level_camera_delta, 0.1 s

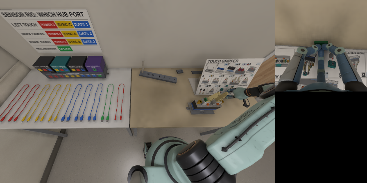R 749 683 387, -6 93 37, -92 -20 35, 3, tips 0 -9 147, 9 5 147, -8 5 147. Base. Head 0 58. Camera 705, 0 85 53, 100 0 0

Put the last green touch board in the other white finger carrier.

R500505497500500500501t500500500i500500500m500500500 B500500500
